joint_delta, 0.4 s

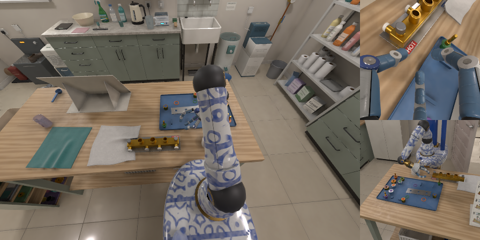R joints -13 46 -34 107 61 91 -65, 433 87 967, -26 77 -58, 96 23 -12, 44, tips 0 -31 147, 25 15 146, -25 14 147. Torso joints 573. Base. Head -4 54. Camera 13 146 1588, 59 -4 -81, -7 -100 0

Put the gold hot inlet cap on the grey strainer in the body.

R459536432315481431634501t500500500i501500500m499500500 B500500500
